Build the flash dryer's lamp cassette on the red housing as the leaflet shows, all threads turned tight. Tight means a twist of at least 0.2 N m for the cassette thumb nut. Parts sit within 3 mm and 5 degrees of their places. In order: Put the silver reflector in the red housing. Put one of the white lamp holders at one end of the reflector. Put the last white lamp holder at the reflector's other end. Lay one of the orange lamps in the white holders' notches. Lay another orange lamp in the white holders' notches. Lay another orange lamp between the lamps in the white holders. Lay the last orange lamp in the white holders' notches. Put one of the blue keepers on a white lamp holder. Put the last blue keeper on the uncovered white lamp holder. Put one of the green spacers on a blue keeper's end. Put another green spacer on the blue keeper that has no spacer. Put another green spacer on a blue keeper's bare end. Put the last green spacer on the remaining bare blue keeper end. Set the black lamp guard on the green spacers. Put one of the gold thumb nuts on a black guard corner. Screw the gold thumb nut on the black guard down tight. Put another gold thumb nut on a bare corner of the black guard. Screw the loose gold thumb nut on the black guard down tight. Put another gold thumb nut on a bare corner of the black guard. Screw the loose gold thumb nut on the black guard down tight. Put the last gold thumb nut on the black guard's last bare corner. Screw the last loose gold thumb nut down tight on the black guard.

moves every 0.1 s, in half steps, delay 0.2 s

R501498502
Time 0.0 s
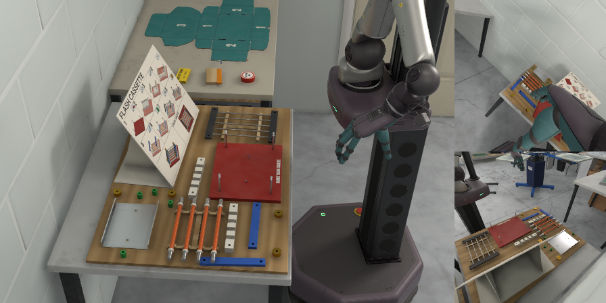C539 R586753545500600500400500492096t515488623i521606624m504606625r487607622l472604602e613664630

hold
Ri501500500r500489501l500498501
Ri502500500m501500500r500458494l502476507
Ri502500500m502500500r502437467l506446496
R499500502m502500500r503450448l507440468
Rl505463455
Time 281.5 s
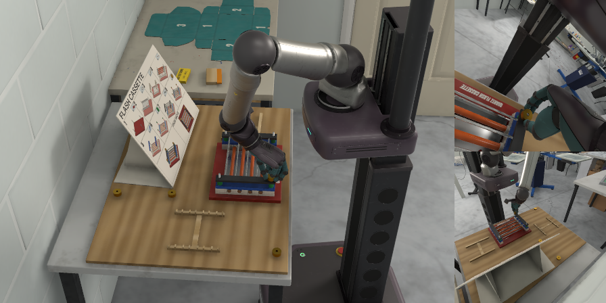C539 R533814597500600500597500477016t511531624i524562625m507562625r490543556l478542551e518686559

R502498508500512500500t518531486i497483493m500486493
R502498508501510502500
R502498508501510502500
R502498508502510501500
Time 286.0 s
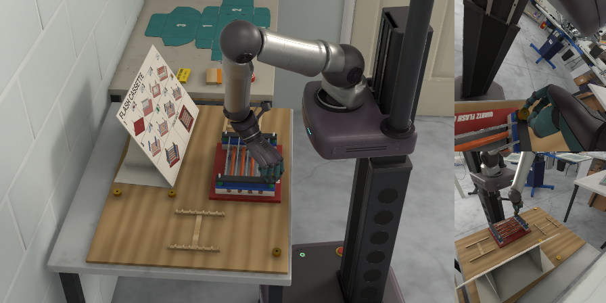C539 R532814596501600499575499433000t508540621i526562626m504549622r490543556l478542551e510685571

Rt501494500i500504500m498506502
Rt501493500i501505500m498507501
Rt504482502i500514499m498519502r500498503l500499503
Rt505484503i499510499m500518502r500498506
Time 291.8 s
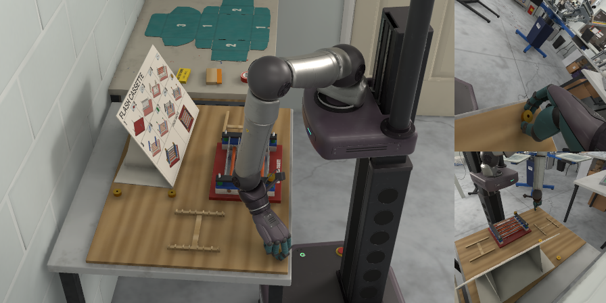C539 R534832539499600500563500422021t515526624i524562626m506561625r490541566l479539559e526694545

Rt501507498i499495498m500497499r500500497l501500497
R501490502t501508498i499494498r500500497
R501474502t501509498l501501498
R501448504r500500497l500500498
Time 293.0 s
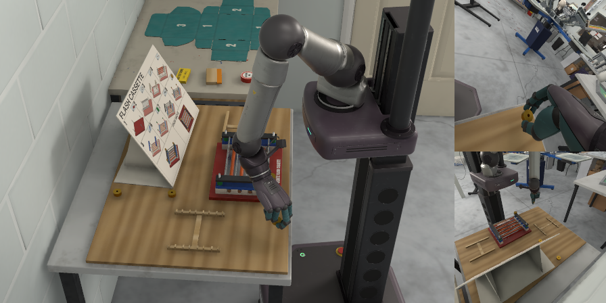C539 R534809550499600500563500422018t515528624i525561626m506562625r490541557l478541552e532672555

R509494639
R509498639
R509500639
R507500639
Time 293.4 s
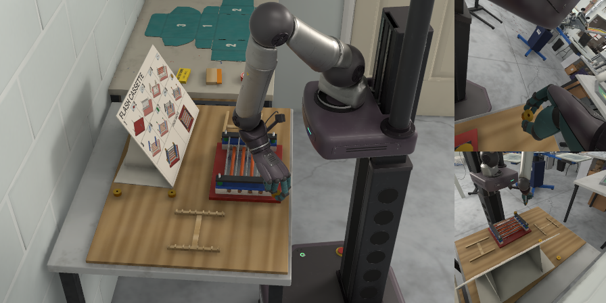C539 R535805572499600499563500422018t515529624i524561626m506562625r490543556l478542551e526671564

R510502640e435538566
R510502640
R509502639
R507500639
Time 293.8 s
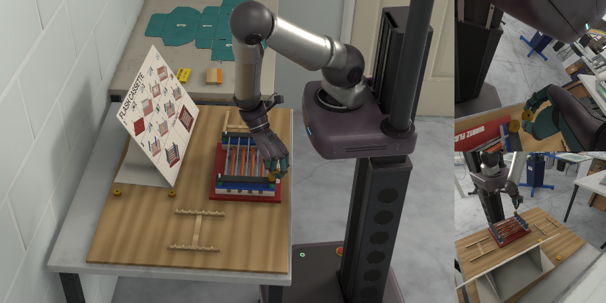C539 R536805596499600499563500422018t515529624i524561626m506562625r490543556l478542551e515676575

R507500639
R508502641
R509504639
R508506635
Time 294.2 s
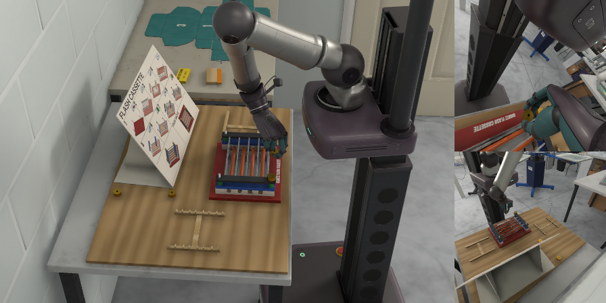C539 R537805619499600499563500422018t515529624i524561626m506562625r490543556l478542551e505682589

R507508623
R508512604
R507514577
R505514548
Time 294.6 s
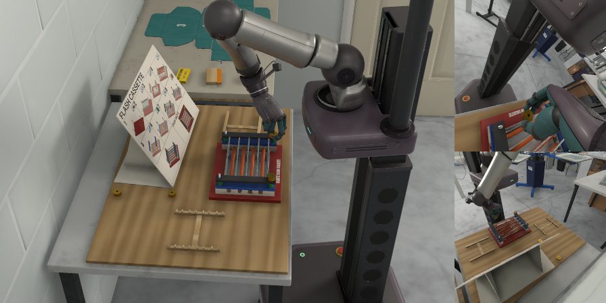C539 R538806641499600499563500422018t515529624i524561626m506562625r490543556l478542551e500689606

R503510524
hold
hold
Ri498491497m501496499
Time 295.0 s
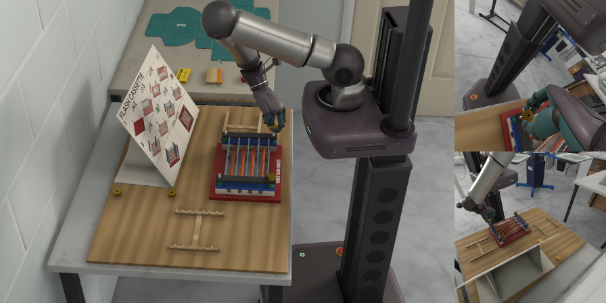C539 R539808652499600499563500422018t515529624i524561626m506562625r490543556l478542551e498694614

hold
hold
hold
R502498499502500499500
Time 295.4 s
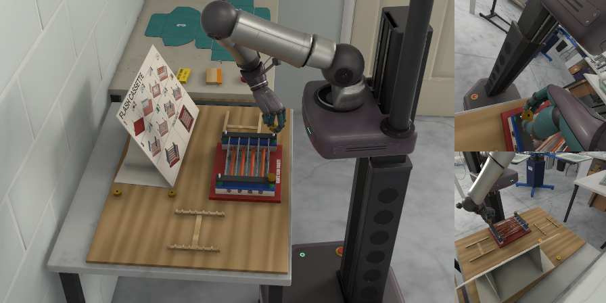C539 R539809652499600500563500422018t514529624i524561626m506562625r490543556l478542551e498694614

R503498497503498497500
R505502495
R503506495
R503510497
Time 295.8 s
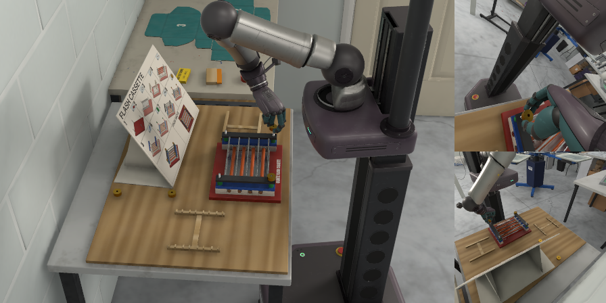C539 R539808652500600501564501423018t514529624i524561626m507562625r490543556l478542551e498694614

R502512499
R502514501
R502514501
R502514499
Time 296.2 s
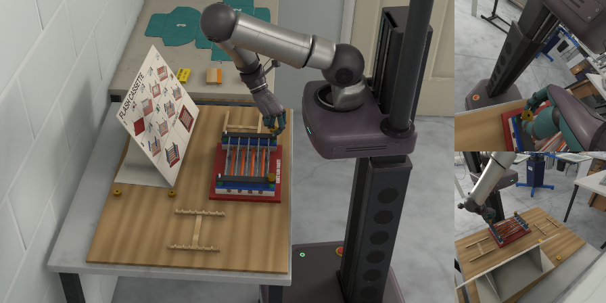C539 R539810651501600501564500423018t514529624i524561626m507562625r490543556l478542551e497695613

R502510499
R502508499
hold
hold
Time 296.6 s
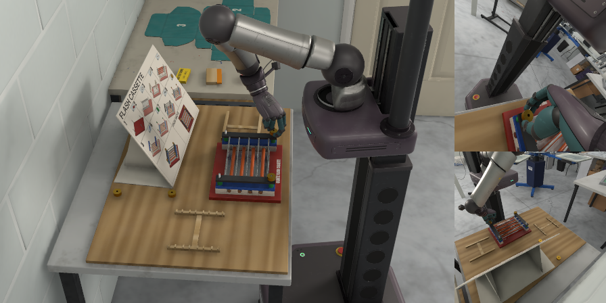C539 R539813651501600501564500423018t514529624i524561626m507562625r490543556l478542551e497697614

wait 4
R502502499
hold
hold
Rt503512497
Rt501506499i499496499m500498500
Rt500499500i500501500m500501500
Rt500498500i500502500m500503500
Rt500496500i500504500m500505500
Rt500492500i500512500m500509500r500499502l500499502
Rt500494500i500511499r500499504l501498503
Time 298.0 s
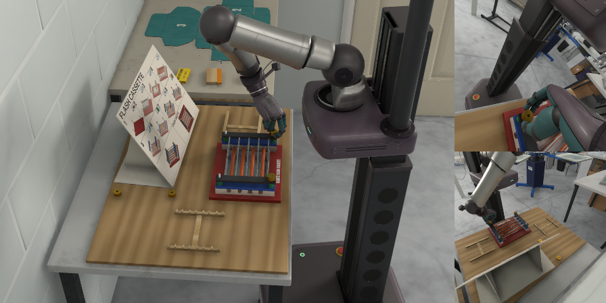C539 R539813651501600501564500423022t514526625i524562626m507564625r490543556l478542551e497697614

Rt501498500i500506499r501497505l501498505
Rm500501500r500499506l500499503
R510498499i500499500l500500502
R527496501499500502500t500501500r500501503l500500502
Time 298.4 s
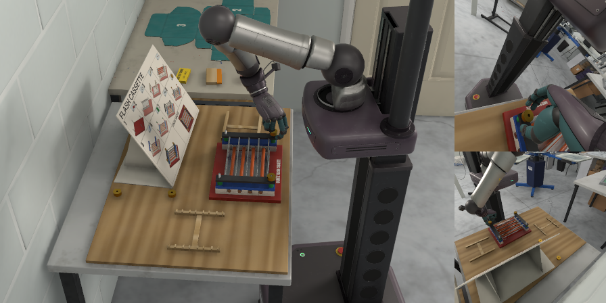C539 R539813651501600501564500423037t515521625i524573625m507572625r490540561l479539555e497698614

R538496496r500500502
R542498486r500500502l501500502
R532500474498502501500
R519500466l500500502
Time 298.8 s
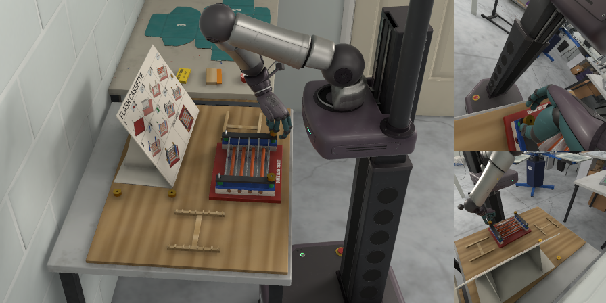C539 R543813651500600501564501423037t515521625i524572625m507572625r490540565l478539558e497697616

R506500463t499505499l500500501
R496500464t496507499
R486500471t493507499
R475500476t489506499
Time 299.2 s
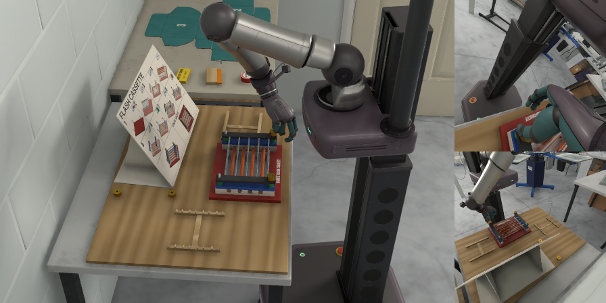C539 R546813647500600500563500422039t522518625i524572625m507572625r490541566l478539559e497696615

R470500488t487501499
R467502501t489496500
R473502514t492493500
R482500524t497492501
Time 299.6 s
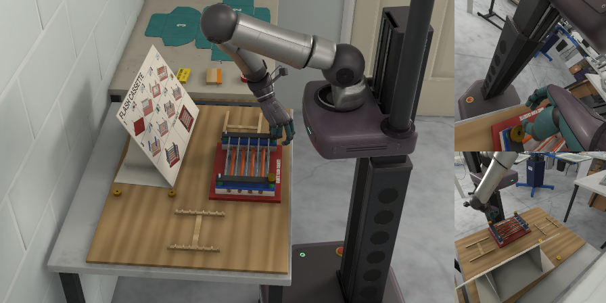C539 R543813643500600500563500422028t514530623i524572625m507572625r490541566l478539559e497695611

R495500526t503495501
R504500528t505497501
R515500523t506498501
R524500518t507499501
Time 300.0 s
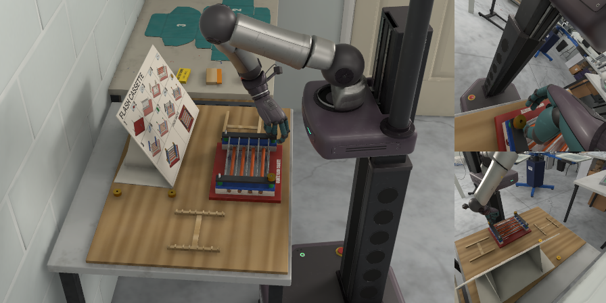C539 R540813646500600500563500423036t509522624i524572625m507572625r490541566l478539559e497696612

R530500510t509501501
R533500499t510505500
R530498488t509508500
R525498477t506511499
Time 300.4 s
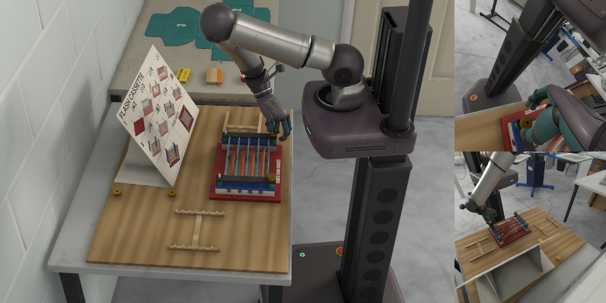C539 R542813649499600500564501423044t512514625i524572625m507572625r490541566l478539559e497696615

R513498472t501513499
R502500468t497512499
R488500472t495510499
R477500477t493505499
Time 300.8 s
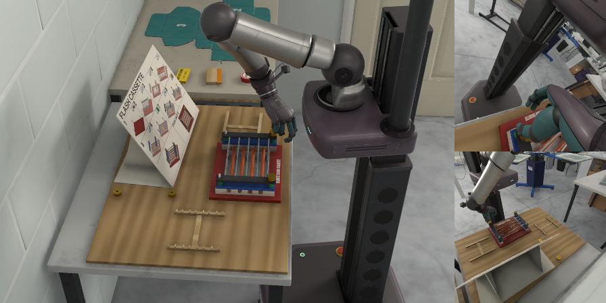C539 R546813646500600500563500422036t524521625i524572625m507572625r490541566l478539559e497696615

R472500489t491501499
R471502502t491496500
R475502513t492493501
R481502522t494490502
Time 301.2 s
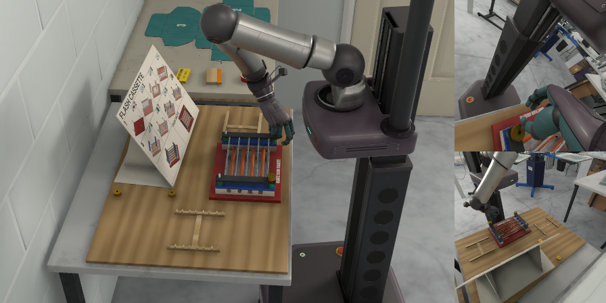C539 R543813643500600500563500422025t518532622i524572625m507572625r490541566l478539559e497695612

R491500527t496487502
R502500531t500487502
R515500525t502488502
R524500520t506493501
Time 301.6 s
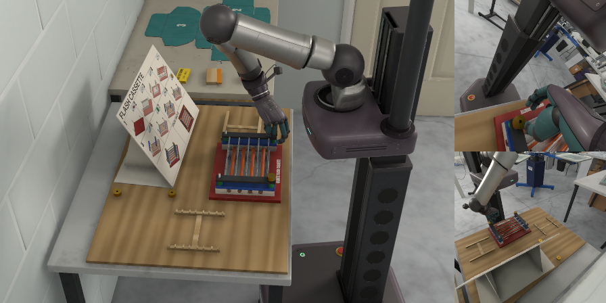C539 R540813646500600500563500423032t509525623i524572625m507572625r490541566l478539559e497695612

R530500510t508497501
R531500500t509501500
R528500488t508505500
R523500477t506509500
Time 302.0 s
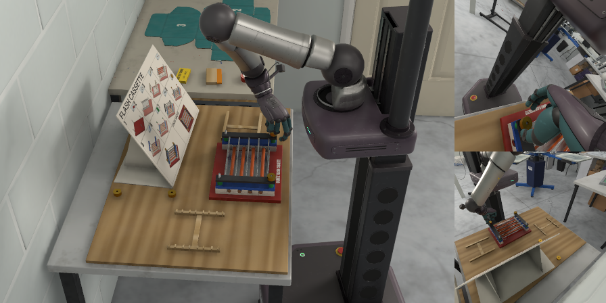C539 R543813649499600500564500423045t511512625i524572625m507572625r490541566l478539559e497696615

R513500472t503513499
R502500468t500515499
R491500469t496516498
R478500475t494513499e498498469
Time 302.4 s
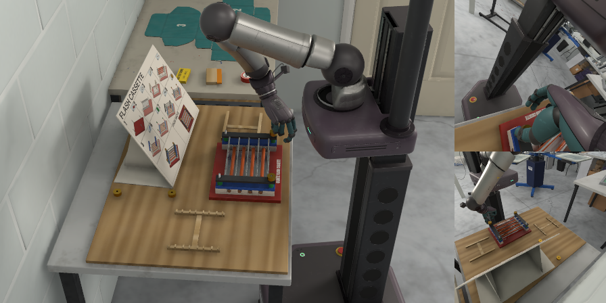C539 R546813647500600500563501422044t523514625i524572625m507572625r490541566l478539559e497696615

R472500483t489513499
R470500496t486506499
R472500512t487498500
R481502522t490493501
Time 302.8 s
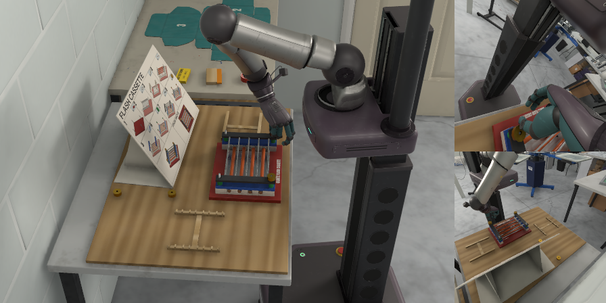C539 R543813643500600500563500422025t522533623i524572625m507572625r490541566l478539559e497696612

R491502527t493490502
R502502529t497488502
R513500525t501488502
R522500521t505489502
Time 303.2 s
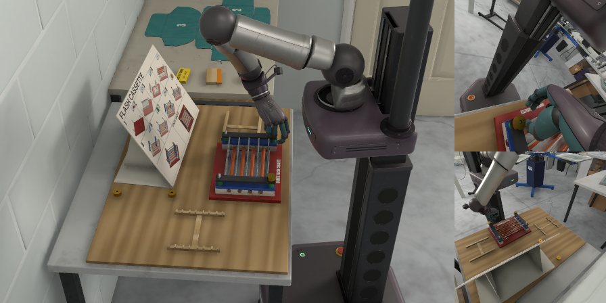C539 R540813646500600500563500423027t508531622i524572625m507572625r490541566l478539559e497696612

R528500513t508492502
R534500501t511497501
R530500490t512503501
R525500478t511508500
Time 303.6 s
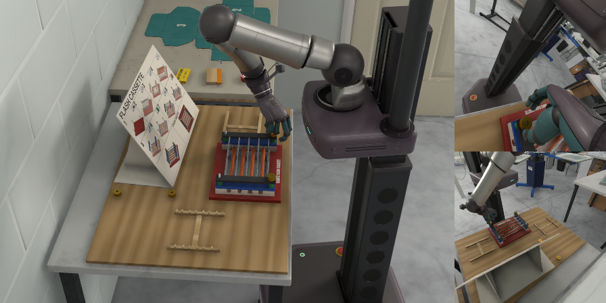C539 R542814649499600500564500423044t507513624i524572625m507572625r490541566l478539559e497697615

R513498472t507513499
R502498468t502515499
R491500469t497516498
R480500474t493513499
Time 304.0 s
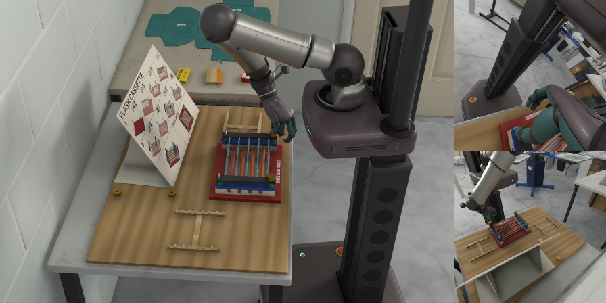C539 R546814647500600500563501422044t524513625i524572625m507572625r490541566l478539559e497697615

R473500485t489508499
R469500500t491501500
R475502513t490496501
R481502522t492492501
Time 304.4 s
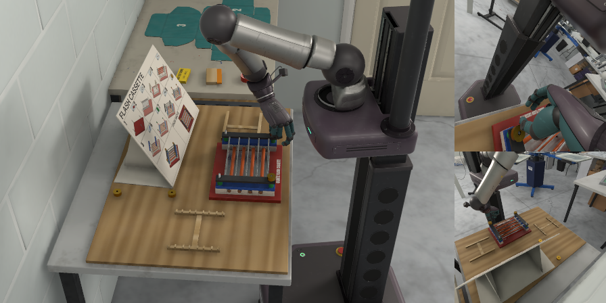C539 R543813643500600500563500422025t521532622i524572625m507572625r490541566l478539559e497696611

R491502527t493489502
R500502531t497486502
R512502528t501486503
R522500521t505488502
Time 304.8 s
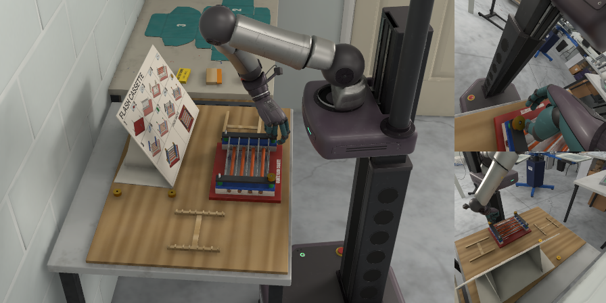C539 R540813646500600500563500423027t509530622i524572625m507572625r490541566l478539559e497696612

R530500510t508493502
R533500499t510499501
R528500488t509504500
R523500479t508508500
